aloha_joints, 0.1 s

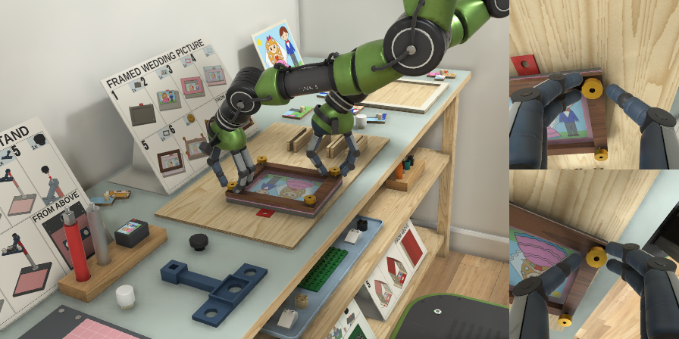R joints -56 -2 80 -25 -43 -142, 345 106 54, 1 0 -100, -87 -50 -1, 28, tips 0 -23 146, 12 22 147, -12 22 147. L joints 6 2 76 16 -40 155, 525 248 52, 0 0 -100, 99 -17 0, 28, tips 0 23 145, 12 -22 146, -12 -22 146. Torso joints 738. Base. Camera -168 1282 684, 47 -77 -44, -87 -49 -8
[0.107, 0.032, 1.321, 0.285, -0.693, 2.707, 0.22, 0.000, 0.023, 0.145, 0.012, -0.022, 0.146, -0.012, -0.022, 0.146, -0.970, -0.030, 1.393, -0.429, -0.756, -2.470, 0.22, 0.000, -0.023, 0.146, 0.012, 0.022, 0.147, -0.012, 0.022, 0.147, 0.738, 0.000, 0.000, 0.000]

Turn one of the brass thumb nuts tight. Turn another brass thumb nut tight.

[0.105, 0.030, 1.324, 0.281, -0.688, 2.709, 0.22, 0.000, 0.023, 0.145, 0.012, -0.022, 0.146, -0.012, -0.022, 0.146, -0.969, -0.033, 1.395, -0.427, -0.749, -2.472, 0.22, 0.000, -0.023, 0.146, 0.012, 0.022, 0.147, -0.012, 0.022, 0.147, 0.738, 0.000, 0.000, 0.000]
